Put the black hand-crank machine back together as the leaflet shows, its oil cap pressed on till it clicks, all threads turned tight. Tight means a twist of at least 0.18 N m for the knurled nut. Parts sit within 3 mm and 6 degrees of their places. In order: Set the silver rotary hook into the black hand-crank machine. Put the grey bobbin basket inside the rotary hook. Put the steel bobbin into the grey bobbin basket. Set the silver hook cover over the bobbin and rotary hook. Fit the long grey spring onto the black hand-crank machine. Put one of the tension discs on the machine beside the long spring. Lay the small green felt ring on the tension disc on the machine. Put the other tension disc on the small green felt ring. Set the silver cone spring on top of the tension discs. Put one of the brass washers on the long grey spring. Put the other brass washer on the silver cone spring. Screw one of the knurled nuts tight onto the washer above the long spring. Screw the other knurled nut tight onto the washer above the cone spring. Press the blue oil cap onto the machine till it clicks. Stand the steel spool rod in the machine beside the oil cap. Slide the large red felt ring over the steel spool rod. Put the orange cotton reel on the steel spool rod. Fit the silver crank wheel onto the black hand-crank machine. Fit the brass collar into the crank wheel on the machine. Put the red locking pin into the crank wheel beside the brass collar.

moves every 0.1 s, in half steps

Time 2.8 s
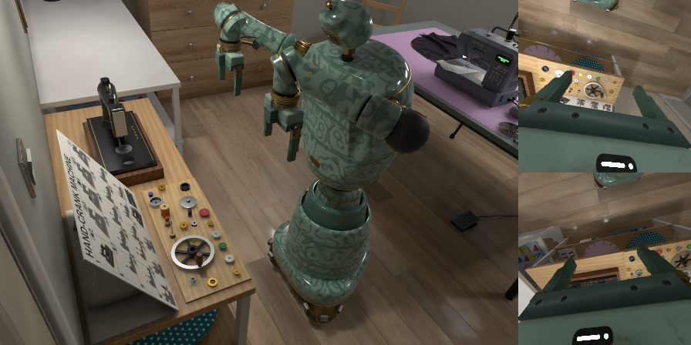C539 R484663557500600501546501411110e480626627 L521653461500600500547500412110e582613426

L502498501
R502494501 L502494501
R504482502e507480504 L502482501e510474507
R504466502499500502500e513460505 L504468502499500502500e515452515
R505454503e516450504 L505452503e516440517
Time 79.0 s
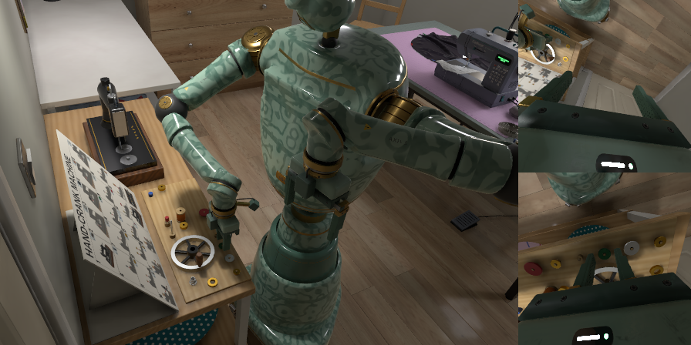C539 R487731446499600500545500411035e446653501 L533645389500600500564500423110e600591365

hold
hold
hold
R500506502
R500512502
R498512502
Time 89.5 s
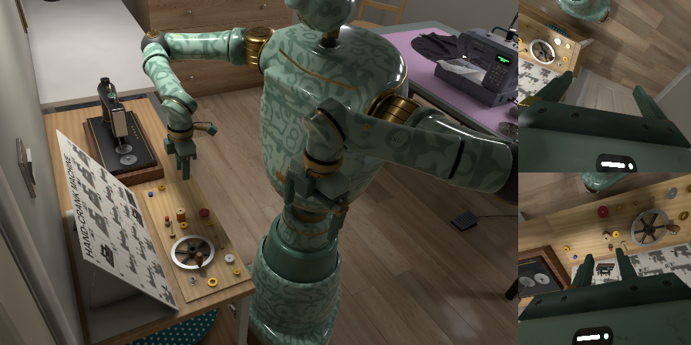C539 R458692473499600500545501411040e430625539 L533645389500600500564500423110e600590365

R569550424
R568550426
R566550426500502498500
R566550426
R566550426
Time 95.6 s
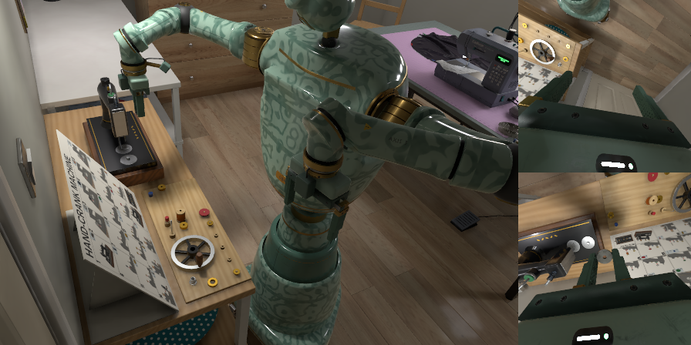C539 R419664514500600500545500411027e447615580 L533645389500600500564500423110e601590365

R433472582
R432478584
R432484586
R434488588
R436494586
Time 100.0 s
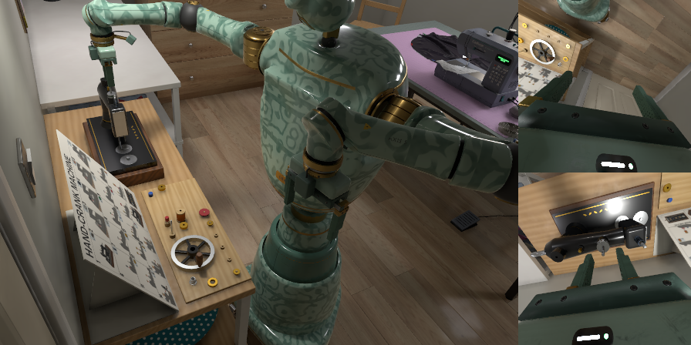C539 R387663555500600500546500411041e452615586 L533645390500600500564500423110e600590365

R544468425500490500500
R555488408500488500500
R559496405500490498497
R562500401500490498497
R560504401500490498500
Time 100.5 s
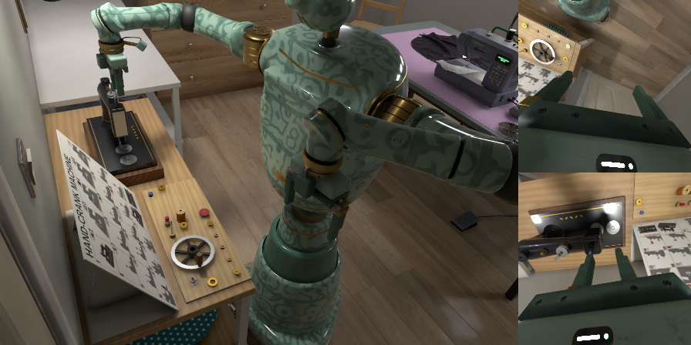C539 R402660530499600501555501416038e450615584 L533645390500600500564500423110e600590365

R559510403498490498500e475494473 Le502500500
R559518403498490498500
R557522403498488500500
R557530405500488500500
R555536406498490500500
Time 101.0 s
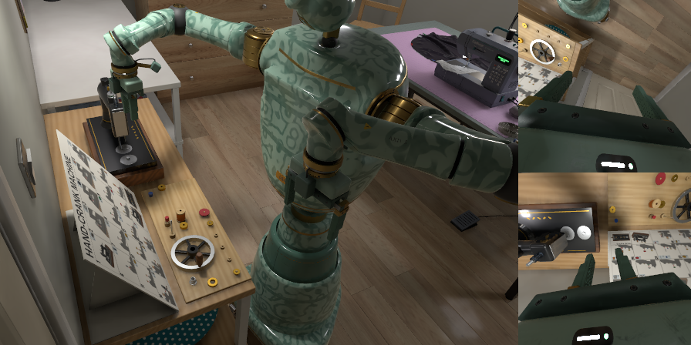C539 R417666505499600501562501422038e442615574 L533645389500600500564500423110e600590365

R555542408498490498500
R552544410498490498500
R552544410500490500497
R553544408500488500497
R552542410498488500500
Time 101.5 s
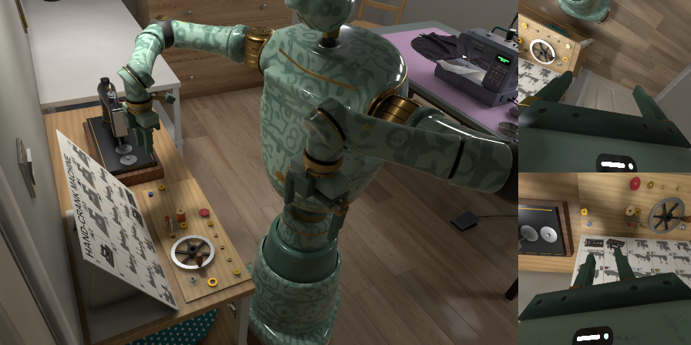C539 R430678481500600501570501428035e433618555 L533645389500600500564500423110e600590365

R552544410498490500500
R552544410498490500500
R552544410498490500500
R552544410498490500500
R552544410498490500500
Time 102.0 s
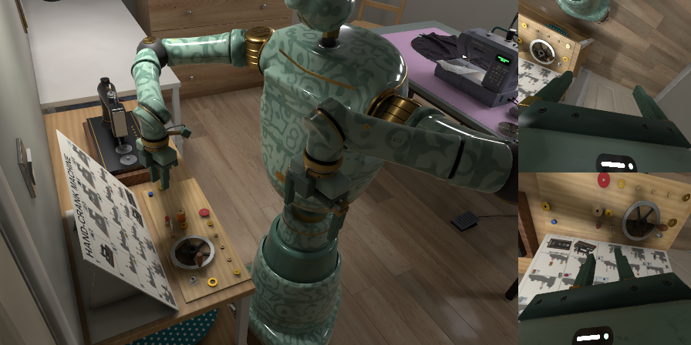C539 R444690457500600500576500435035e430625530 L533645389500600500564500423110e600590365

R552544412500490500500
R552544412500490500500
R550542412498490500497
R550542412498490500497
R550544410498490500500
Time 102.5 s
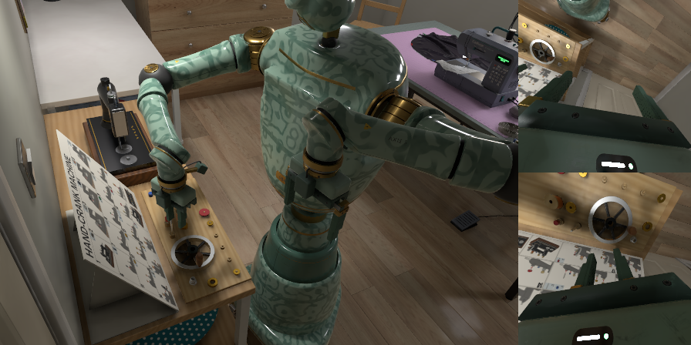C539 R458702434500600501582500442032e436633504 L533645389500600500564500423110e600590365

R550546412498490500500
R548550416498492502500
R540568429
R531584448498498500500
R516584472
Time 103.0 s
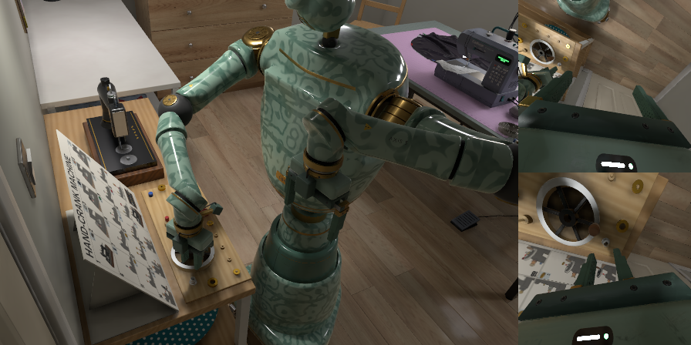C539 R469719415501600501585500447032e452644484 L533645389500600500564500423110e600590365

R503574490
R498554500
R498534502
R498516500
R498508500
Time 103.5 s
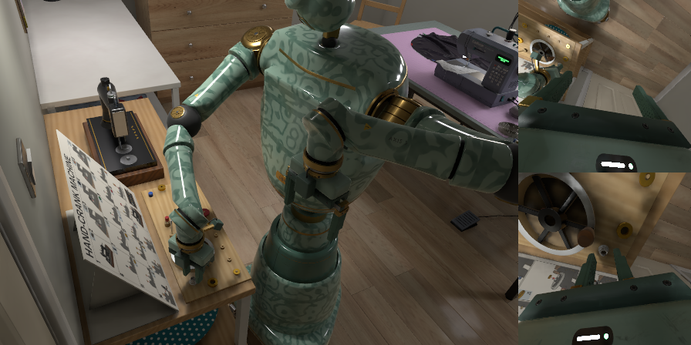C539 R469730415500600500585500447032e457651482 L533645389500600500564500423110e600590365

hold
hold
hold
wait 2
R500510502
R499520504
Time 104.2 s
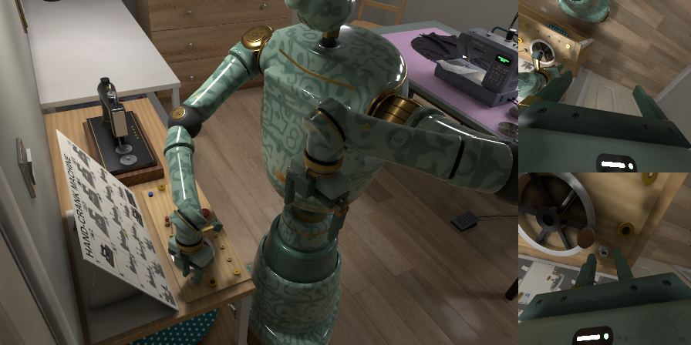C539 R469732415500600500585500447032e458652482 L533645389500600500564500423110e600590365

R501524504
R500522502
R500514500
R502508500
hold
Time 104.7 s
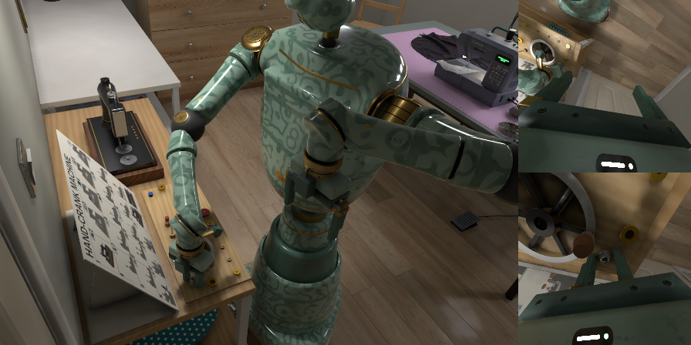C539 R469736415500600500585500447032e460654482 L533645389500600500564500423110e600590365

hold
R500498500500500500497
hold
R500498500500500500497
hold
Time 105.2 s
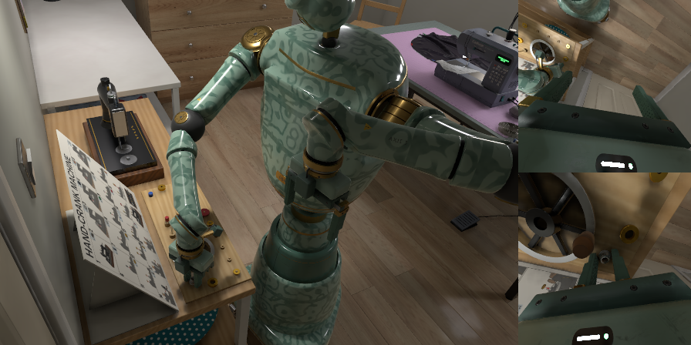C539 R469736415500600500585500447026e460654482 L533645389500600500564500423110e600590365

R500500502500500500497
hold
R502500500500500500497
hold
R502500500500500500497
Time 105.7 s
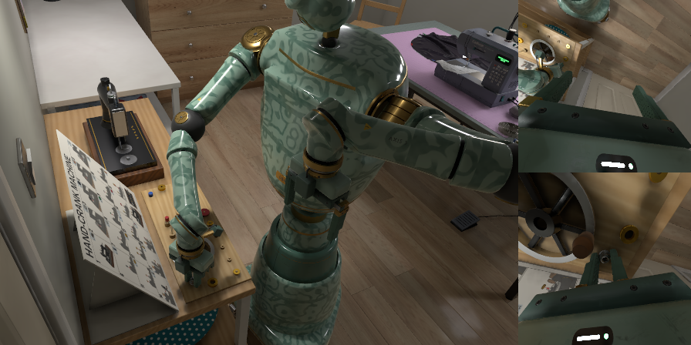C539 R469736415500600500585500447021e460654482 L533645389500600500564500423110e600590365

R500500502
hold
hold
hold
R500486500
R500470500
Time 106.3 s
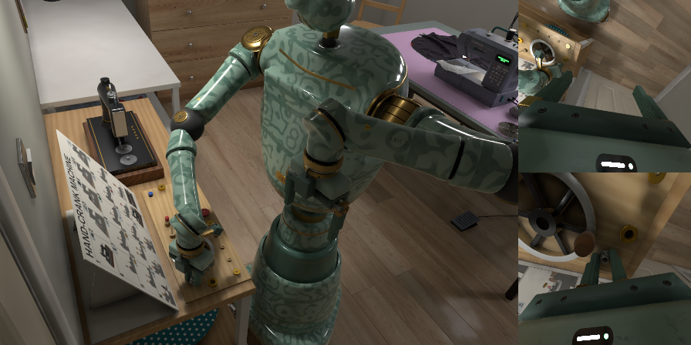C539 R469734415500600500585500447020e459654482 L533645389500600500564500423110e600590365

R500440500500504500500
R500416502500506500500
R499398504500508500500
R494394511500508500500e458436511
R482402532502508500500
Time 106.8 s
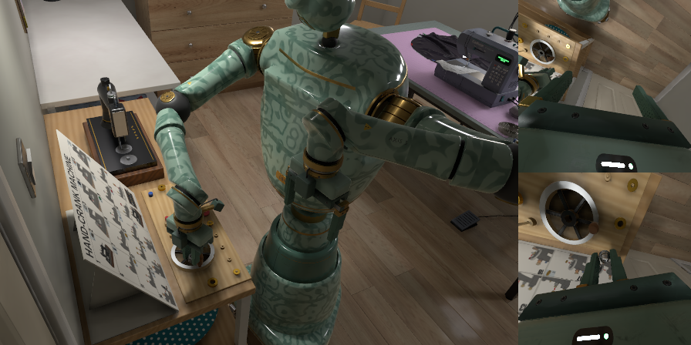C539 R468711417500600499581500442020e450643485 L533645389500600500564500423110e601590365

R466416556502510500500
R456436575500510498500
R448450586500510498500
R445458592502508500500
R445458592502508500500
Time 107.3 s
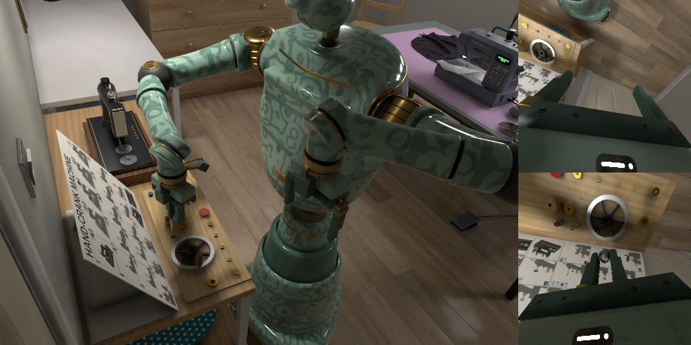C539 R455696437499600499576500435020e436631504 L533645389500600500564500423110e601590365

R445458592502510500500
R447458592502510500500
R445458592502508500500
R446458590500508498500
R446458590500510498500
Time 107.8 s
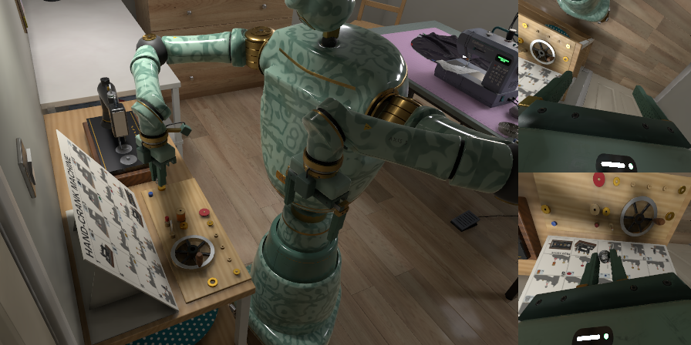C539 R441685461500600499570499429020e430623530 L533645389500600500564500423110e601590365

R445458592502510500500
R445458592502510500500
R445458592502510500500
R445458592502508500500
R445458592502508500500
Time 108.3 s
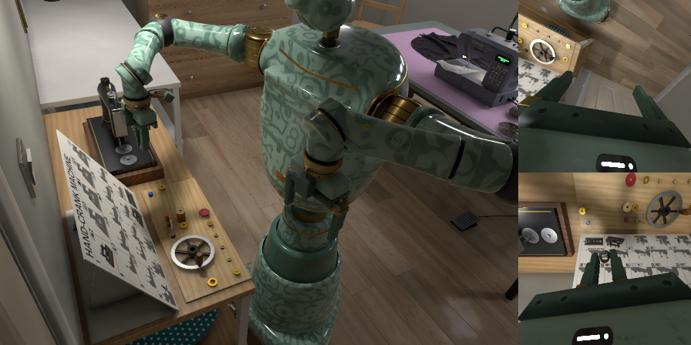C539 R427674485500600500564500423020e433617555 L533645389500600500564500423110e601590365

R447458592500510500500
R445458592500510500500
R445458592502510500500
R445462592502508500500
R445466594502508500500
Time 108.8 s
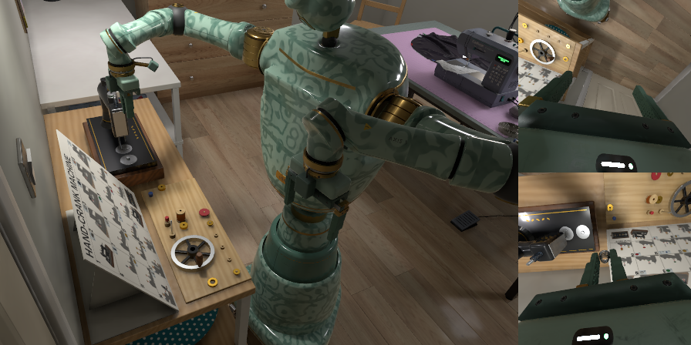C539 R412663509500600500557500418020e442614573 L533645389500600500564500423110e601590365

R447472596502510500500
R447478598502510502500
R445482596500510502500
R445488598500510500500
R447494598502508500500
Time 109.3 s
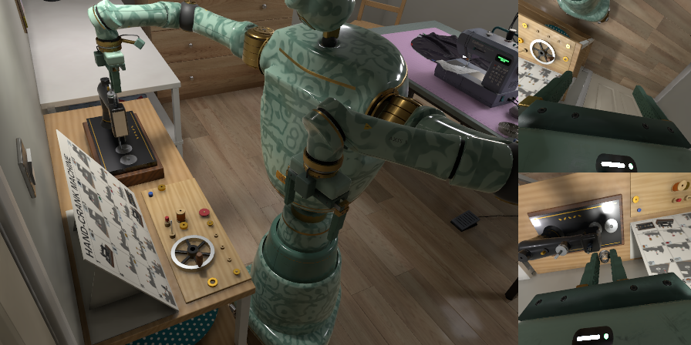C539 R399658532500600499550499414020e449614583 L533645389500600500564500423110e601590365

R447496598502508502500
R449500594502510502500
R457510581
R466520562502504500500
R479524536
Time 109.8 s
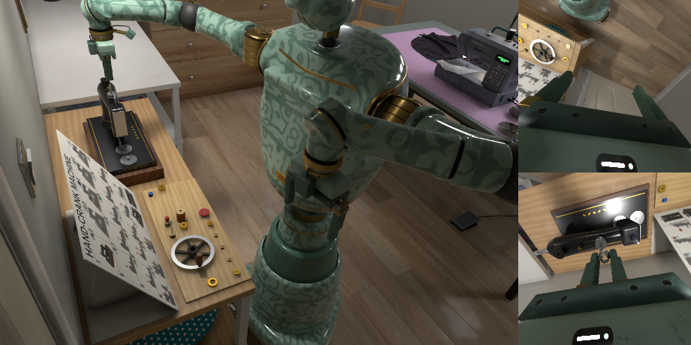C539 R387661555501600500545500411020e452615586 L533645390500600500564500423110e601590365

R492522513
R498514502500500502500
R500508498
hold
hold
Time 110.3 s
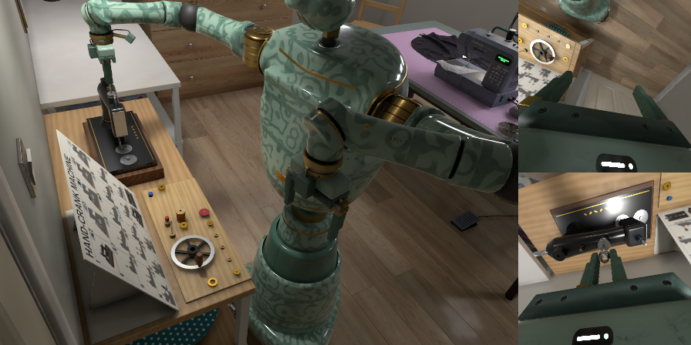C539 R386664556500600500545500411020e452615586 L533645389500600500564500423110e600590365

hold
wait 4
R500504500
R500510502
R502512502
R502512500
